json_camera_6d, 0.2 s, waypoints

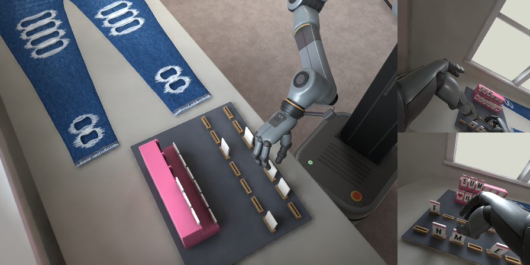R 198 78 909, 5 84 55, -91 26 -31, 22, tips 17 28 123, 25 66 125, 6 66 125, -13 40 66. L 413 90 566, -76 -11 64, 48 -77 43, 96, tips 17 13 122, 29 -106 124, 6 -107 125, -18 -107 121. Camera 946, -4 -51 -86
{"right": {"position": [0.198, 0.078, 0.909], "rotation": [0.401, 0.484, -0.778, -0.915, 0.260, -0.310], "gripper": 0.022, "thumb": [0.017, 0.028, 0.123], "index": [0.025, 0.066, 0.125], "middle": [0.006, 0.066, 0.125], "ring": [-0.013, 0.040, 0.066]}, "left": {"position": [0.413, 0.090, 0.566], "rotation": [-0.444, -0.631, -0.636, 0.479, -0.767, 0.427], "gripper": 0.096, "thumb": [0.017, 0.013, 0.122], "index": [0.029, -0.106, 0.124], "middle": [0.006, -0.107, 0.125], "ring": [-0.018, -0.107, 0.121]}}

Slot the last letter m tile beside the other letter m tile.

{"right": {"position": [0.211, 0.079, 0.919], "rotation": [0.405, 0.484, -0.776, -0.912, 0.271, -0.308], "gripper": 0.023, "thumb": [0.017, 0.027, 0.124], "index": [0.026, 0.068, 0.125], "middle": [0.006, 0.066, 0.125], "ring": [-0.013, 0.040, 0.066]}, "left": {"position": [0.412, 0.090, 0.566], "rotation": [-0.444, -0.631, -0.636, 0.478, -0.767, 0.427], "gripper": 0.096, "thumb": [0.017, 0.013, 0.122], "index": [0.029, -0.106, 0.124], "middle": [0.006, -0.107, 0.125], "ring": [-0.018, -0.107, 0.121]}}
